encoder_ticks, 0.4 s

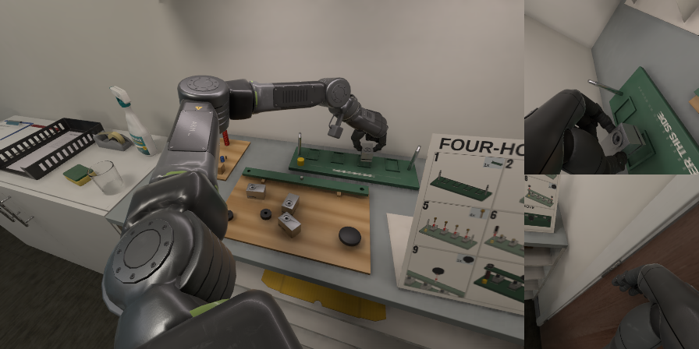R joints 118 82 -63 120 -85 102 -142, 348 -362 311, 0 0 -100, 100 0 0, 96, tips 15 -12 123, 21 106 124, 4 106 125, -13 107 122, -28 104 102. L joints 109 69 -112 80 114 -39 -51, 583 441 80, 29 16 -94, -70 71 -10, 14, tips 15 -27 124, 16 -66 125, 7 -45 63, -10 -43 56, -22 -41 51. Torso joints 246. Base. Head 62 39. Camera 73 76 493, 31 69 -66, 88 -47 -7
3392,2981,1328,3415,1082,3212,435,96,15,-12,123,21,106,124,4,106,125,-13,107,122,-28,104,102,3288,2839,770,2962,3345,1609,1472,14,15,-27,124,16,-66,125,7,-45,63,-10,-43,56,-22,-41,51,246,0,0,2048,2755,2494

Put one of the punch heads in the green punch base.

3391,2982,1327,3415,1082,3212,435,96,15,-12,123,21,106,124,4,106,125,-13,107,122,-28,104,102,3233,2815,800,2899,3412,1615,1372,0,17,-47,118,18,-47,119,7,-45,63,-11,-43,55,-21,-41,51,247,0,0,2048,2754,2493
